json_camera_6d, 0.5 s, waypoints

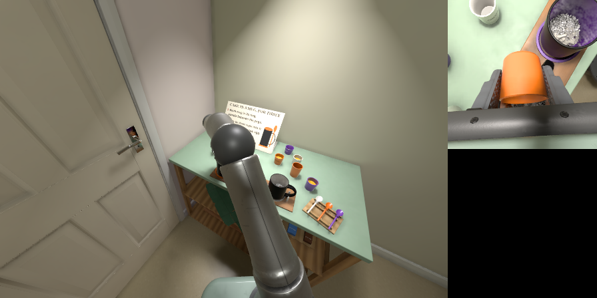R 48 29 805, 47 66 58, 9 62 -78, 51. Camera 668, 0 -78 -63
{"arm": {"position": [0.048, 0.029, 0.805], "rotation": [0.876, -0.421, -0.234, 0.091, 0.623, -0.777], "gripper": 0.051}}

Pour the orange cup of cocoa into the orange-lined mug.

{"arm": {"position": [0.041, 0.030, 0.804], "rotation": [0.635, -0.638, -0.435, 0.092, 0.622, -0.778], "gripper": 0.041}}
